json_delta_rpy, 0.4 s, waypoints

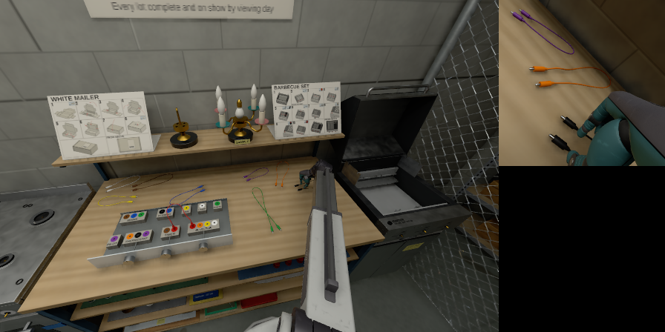R 749 -366 48, -5 -2 -100, 99 11 -6, 7, tips 15 29 122, 15 66 123, 6 36 86, -8 32 78, -19 32 70. Base. Camera 38 150 825, 77 -18 -61, -23 -97 0

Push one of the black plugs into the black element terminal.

{"arm": {"position": {"x": 0.3, "y": 11.5, "z": -27.2}, "rotation": {"roll": 0.9, "pitch": 0.0, "yaw": 0.8}, "thumb": {"thumb_x": -0.1, "thumb_y": -0.6, "thumb_z": 0.2}, "index": {"index_x": -0.2, "index_y": -0.1, "index_z": 0.0}, "middle": {"middle_x": 0.0, "middle_y": 0.1, "middle_z": 0.2}, "ring": {"ring_x": 0.0, "ring_y": -0.7, "ring_z": -1.1}, "little": {"little_x": 0.3, "little_y": 0.2, "little_z": 0.4}}, "base": {"forward": 0.1, "left": -0.1, "turn_left": 0.0}}
